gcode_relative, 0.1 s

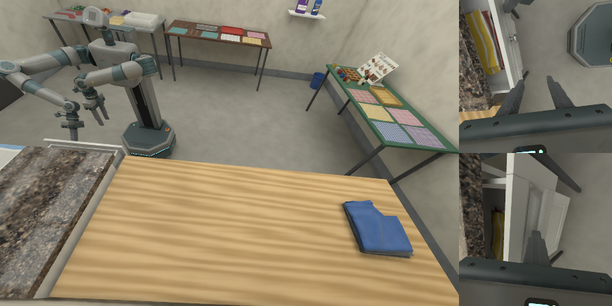R 677 -105 767, 63 4 -78, -78 -4 -63, 0. L 580 122 942, 8 0 -100, -99 -6 -8, 56. Base. Camera 1371 934 1752, -63 3 -77, -9 99 11

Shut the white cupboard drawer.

T1 G91 G1 X9.2 Y0.7 Z-0.7 A0.1 B-1.1 C0.0 S2.3
